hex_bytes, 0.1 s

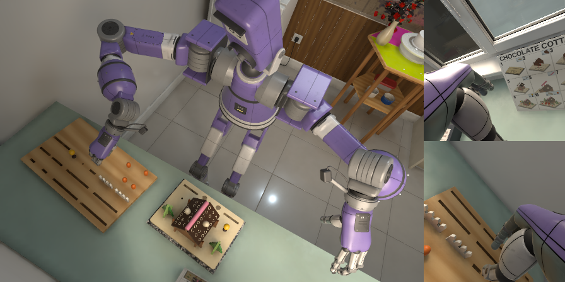R -257 918 512, -23 97 12, -49 -1 -87, 16, tips 15 25 124, 15 68 126, 7 44 74, -10 40 66. L 386 661 176, 0 100 0, -3 0 100, 96, tips 15 12 123, 21 -106 124, 4 -106 125, -13 -107 122. Base. Camera 1057, 12 82 56, 99 -14 0

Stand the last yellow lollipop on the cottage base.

6F083486883C8028A2D75800800800800800800800800800800800800800800800800800800000800800800800800800800800800800800800800800800
